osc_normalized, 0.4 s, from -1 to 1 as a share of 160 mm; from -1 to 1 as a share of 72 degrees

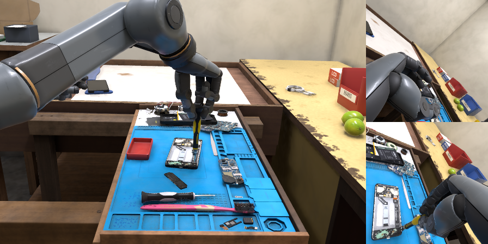R 745 -166 127, 8 -1 -100, 92 40 7, 4, tips 17 35 123, 24 55 124, 6 56 124, -14 43 56. L 539 26 150, 89 -45 -6, -46 -89 -5, 42, tips 17 -17 124, 26 -76 124, 6 -75 124, -13 -41 66. Camera 451 -746 353, 39 85 -36, 91 -40 3

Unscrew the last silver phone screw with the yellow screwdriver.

[-0.006, -0.018, 0.000, 0.000, -0.002, 0.484, 1.00, 0.000, 0.000, 0.000, 0.000, 0.000, 0.000, 0.000, 0.000, 0.000, 0.000, 0.000, 0.000, 0.000, 0.001, 0.000, 0.000, 0.000, 0.000, 0.13, 0.000, 0.000, 0.000, 0.000, 0.000, 0.000, 0.000, 0.000, 0.000, 0.000, 0.000, 0.000]
